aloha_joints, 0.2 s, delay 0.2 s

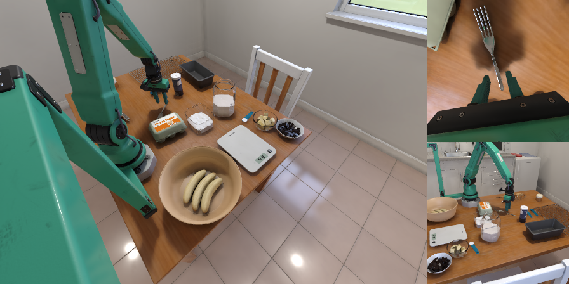R joints -41 20 124 36 -1, 277 243 801, 0 0 -100, -67 74 0, 35. Camera 29 -463 1330, 41 47 -79, 76 -65 0
[-0.720, 0.352, 2.160, 0.630, -0.014, 0.32]

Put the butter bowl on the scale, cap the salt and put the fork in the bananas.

[-0.717, 0.439, 2.182, 0.519, -0.029, 0.32]
